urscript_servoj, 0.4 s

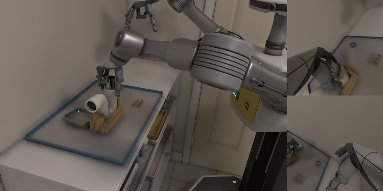R joints 113 69 -64 99 -94 109 -104, 538 -200 333, 0 0 -100, 91 -42 0, 104, tips 9 -10 133, 26 112 135, 7 113 135, -11 43 72. L joints 109 52 -92 107 90 -46 37, 657 6 140, 0 1 -100, -69 73 1, 64, tips 12 -11 134, 26 -91 136, 7 -91 136, -11 -44 71. Torso joints 573. Camera 604 825 539, -8 -88 -46, -100 7 4
servoj([1.9807, 1.1969, -1.1139, 1.7303, -1.6319, 1.9045, -1.8203]) # right
rq_move(0) # right
set_thumb([0.009, -0.010, 0.133]) # right
set_index([0.026, 0.112, 0.135]) # right
set_middle([0.007, 0.113, 0.135]) # right
set_ring([-0.011, 0.043, 0.072]) # right
servoj([1.8939, 0.9011, -1.6036, 1.8749, 1.5728, -0.8028, 0.6476]) # left
rq_move(98) # left
set_thumb([0.012, -0.011, 0.134]) # left
set_index([0.026, -0.091, 0.136]) # left
set_middle([0.007, -0.091, 0.136]) # left
set_ring([-0.011, -0.044, 0.071]) # left
set_torso([0.573])

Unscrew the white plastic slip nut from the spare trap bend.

servoj([1.9821, 1.1974, -1.1136, 1.7290, -1.6312, 1.9059, -1.8221]) # right
servoj([1.6607, 0.7681, -1.1857, 1.4857, 2.1154, -1.1901, -0.5966]) # left
rq_move(99) # left
set_index([0.026, -0.092, 0.136]) # left
